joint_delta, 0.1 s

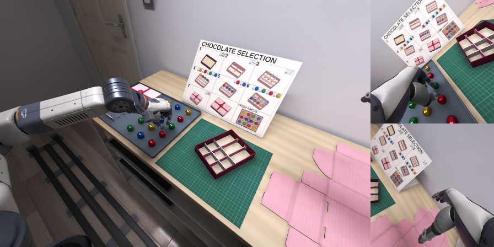R joints 112 72 -77 117 -94 91 -136, 476 -318 272, 0 0 -100, 100 0 0, 96, tips 15 -12 123, 21 106 124, 4 106 125, -13 107 122, -28 104 102. L joints 67 67 -66 124 64 -58 29, 513 208 69, 10 -5 -99, -86 50 -11, 4, tips 15 -33 125, 16 -60 126, 6 -43 74, -10 -40 66, -22 -39 59. Torso joints 569. Base. Head 15 44. Camera 129 22 482, 69 19 -70, 26 -96 0

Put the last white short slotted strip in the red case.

R500500500500500501500500 L482570513464560547422501t500500500i500499500m500500500r500500500l500500500 B500500500
